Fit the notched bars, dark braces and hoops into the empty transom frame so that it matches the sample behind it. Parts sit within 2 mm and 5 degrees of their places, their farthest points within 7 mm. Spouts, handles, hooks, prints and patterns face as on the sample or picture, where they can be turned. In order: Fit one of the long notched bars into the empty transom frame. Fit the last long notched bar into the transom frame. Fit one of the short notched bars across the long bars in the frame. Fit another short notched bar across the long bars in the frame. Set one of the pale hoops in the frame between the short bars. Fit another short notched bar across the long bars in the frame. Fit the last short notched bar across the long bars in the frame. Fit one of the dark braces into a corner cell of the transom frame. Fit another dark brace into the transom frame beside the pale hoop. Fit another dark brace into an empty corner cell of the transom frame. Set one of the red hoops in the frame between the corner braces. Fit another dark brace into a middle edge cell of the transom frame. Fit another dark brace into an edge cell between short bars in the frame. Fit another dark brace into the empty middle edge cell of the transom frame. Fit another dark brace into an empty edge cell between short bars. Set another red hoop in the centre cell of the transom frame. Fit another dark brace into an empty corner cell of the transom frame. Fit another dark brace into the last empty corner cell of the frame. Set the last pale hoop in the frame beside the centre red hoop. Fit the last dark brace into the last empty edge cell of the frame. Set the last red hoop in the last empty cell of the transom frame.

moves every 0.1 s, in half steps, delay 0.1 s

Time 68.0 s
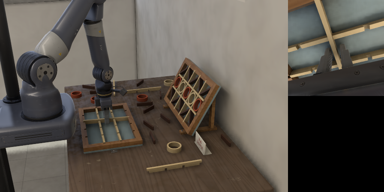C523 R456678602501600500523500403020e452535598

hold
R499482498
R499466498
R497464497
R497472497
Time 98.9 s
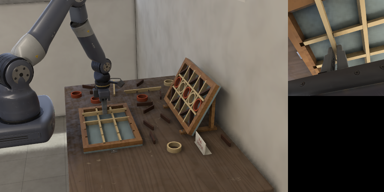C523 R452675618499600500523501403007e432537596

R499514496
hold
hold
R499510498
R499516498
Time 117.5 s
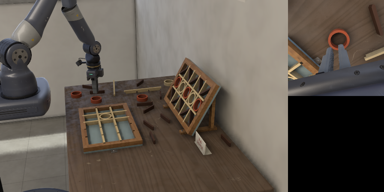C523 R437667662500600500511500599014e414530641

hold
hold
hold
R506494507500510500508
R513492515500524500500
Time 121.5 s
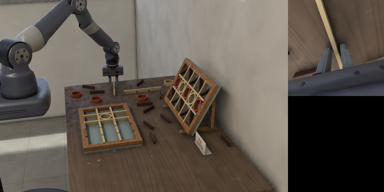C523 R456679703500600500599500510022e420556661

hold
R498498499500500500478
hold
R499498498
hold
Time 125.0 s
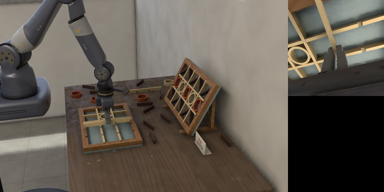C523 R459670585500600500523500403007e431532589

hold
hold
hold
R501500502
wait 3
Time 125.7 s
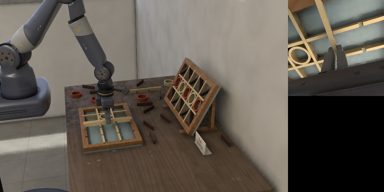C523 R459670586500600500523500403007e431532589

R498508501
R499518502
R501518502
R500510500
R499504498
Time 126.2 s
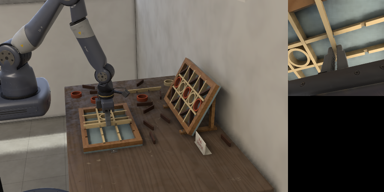C523 R459673586500600500523500403007e433535589

hold
hold
hold
R498506501
R498514501
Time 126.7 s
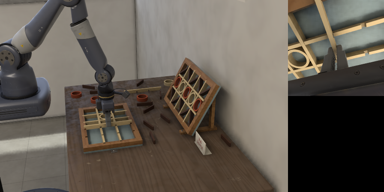C523 R460673586500600500523500403007e434535589

R500516500
R500514500
R500512500499502498500
R498510501499504498500
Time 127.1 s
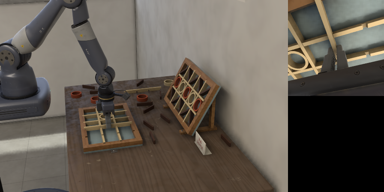C523 R460676586499600500523500403007e435537589

hold
hold
R498504501501502498500
hold
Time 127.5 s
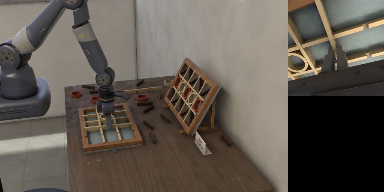C523 R460676586499600500522500402007e436537589

hold
R498506499
R498510499
R498514499500500500500
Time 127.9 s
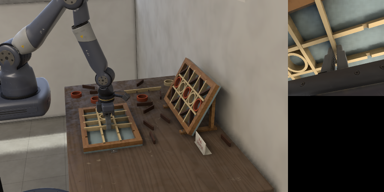C523 R460677586500600500522500402007e436537589

R498514499501498502500
R498512501
hold
hold
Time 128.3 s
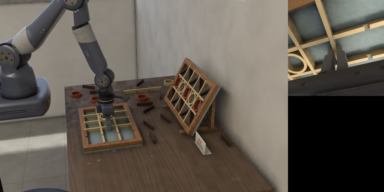C523 R460678586501600501522500403007e437538588

R498504501499498502513
R498500501
hold
hold
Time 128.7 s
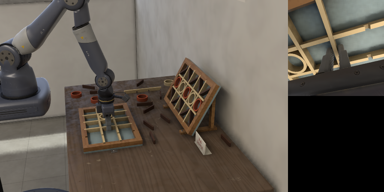C523 R460678586500600500523500403019e437539589

hold
hold
hold
R498482499
R499466502500500500503
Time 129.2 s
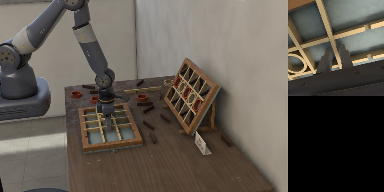C523 R460677586500600500523500403020e437538589

R503458526
R511458555
R518468584
R519480605
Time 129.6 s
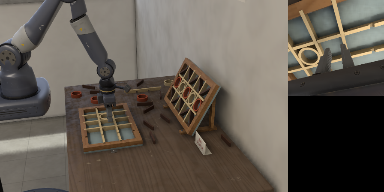C523 R461669594500600500523500403023e432532594

R521490612
R522494614
R521496612502500499500
R521496612
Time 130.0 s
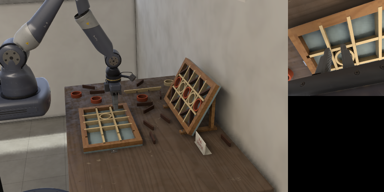C523 R466667619500600499523500403023e431532610

R521496610
R521498610
R521498612
R521500612501502498500
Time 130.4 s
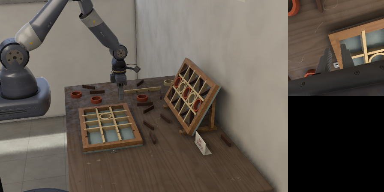C523 R470666644500600500523500403023e430535624

R521500612
R521502610
R520502609
R520504609
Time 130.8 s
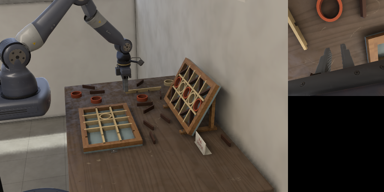C523 R475666669501600500522500403023e429542638

R519504596
R516506577
R511508553
R504510530
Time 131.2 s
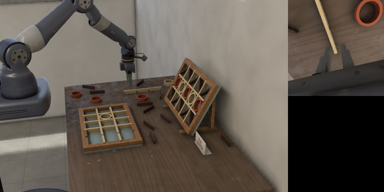C523 R478668689501600500522500403023e429552648

R502506514
hold
hold
hold
hold
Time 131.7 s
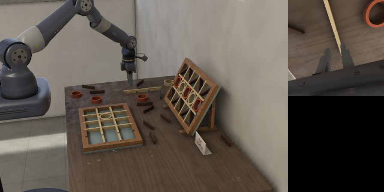C523 R479669692501600500522500403023e430555651

hold
R499496496
hold
R499498496
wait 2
R525502499
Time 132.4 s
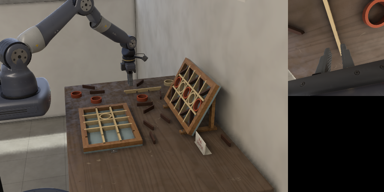C523 R479669691501600500522500403023e430555650

R551508502
R568518504501500502500
R568524506
R547530503
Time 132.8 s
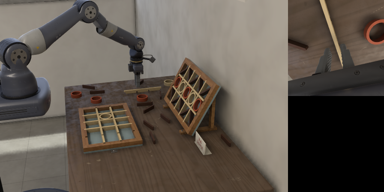C523 R490672693500600500523500403023e434564650

R523532502
R508526500
R501518498
R499506498500500500500
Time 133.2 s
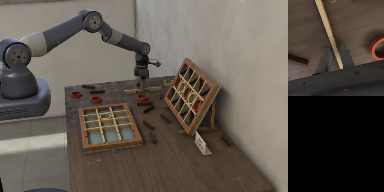C523 R496678693500600500523500403023e438575651

R498500499
hold
hold
R499498498500500500477
hold
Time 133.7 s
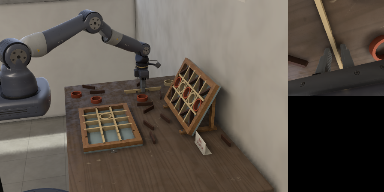C523 R496679694500600500523500403023e438576651

hold
hold
hold
hold
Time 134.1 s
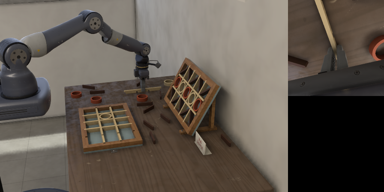C523 R496679693500600500523500403007e439576651

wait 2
R498480499
R496464493
R491456467
R482456437
R474464408
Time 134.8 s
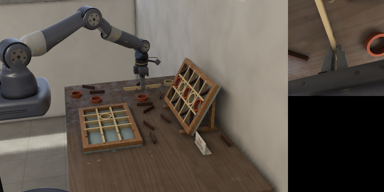C523 R495673691500600500523500403007e438569649

R468478388
R466488381
R466492379
R466494379
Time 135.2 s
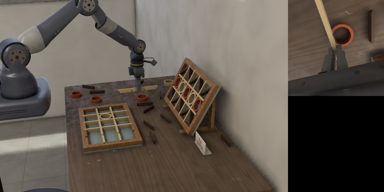C523 R489668668500600501523501403007e436552638

R466494381
R466494381
R467496383
R467498383
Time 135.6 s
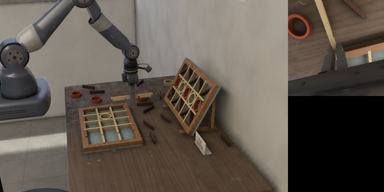C523 R482667642500600501523501403007e435541624

R466498381
R467498383
R466500381
R466500381
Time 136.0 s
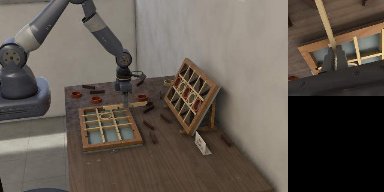C523 R475667616500600501523501403007e434536609

R467502383
R466502381
R468504386
R471506398
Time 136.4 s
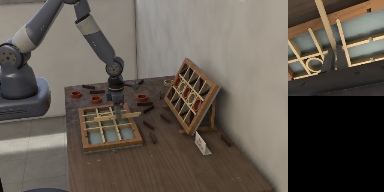C523 R469668590500600501523501403007e433533593

R477508417
R483510440
R490510463
R495506483
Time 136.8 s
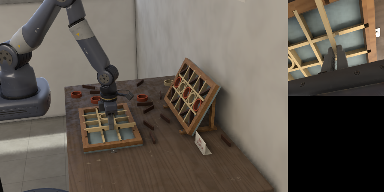C523 R464670572500600500523500403007e431534580

hold
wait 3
R498500501
R499500502
hold
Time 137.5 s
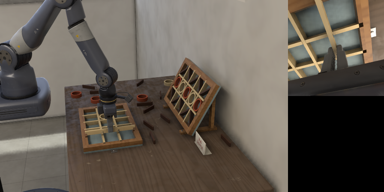C523 R463671569500600500523500403007e431535579

hold
hold
R498506501
R498512501
R500512500
